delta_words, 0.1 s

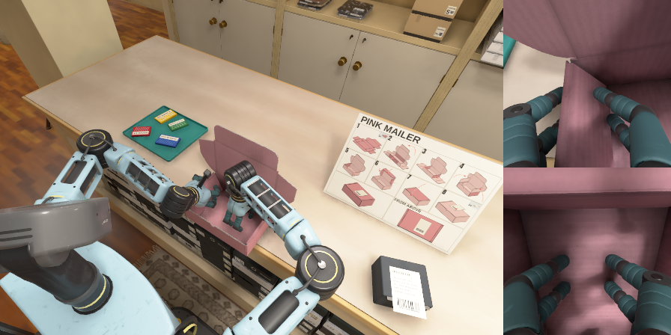R -19 783 461, 0 100 0, -56 0 -83, 40, tips 19 -28 131, 19 29 131, -19 29 131, -19 -29 131. L -131 757 561, 26 67 69, 80 25 -54, 27, tips 19 15 131, 19 -29 131, -19 -24 131, -19 33 132. Base. Camera 1701, 2 75 66, 100 -2 0

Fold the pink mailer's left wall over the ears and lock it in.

R down 8 tipaway 0 close 1i500500501m500497500r500503500 L left 3 up 2 away 4 tipnear 2 tipright 3 close 5t500495500i500501500m500500500r500499500 B500500500
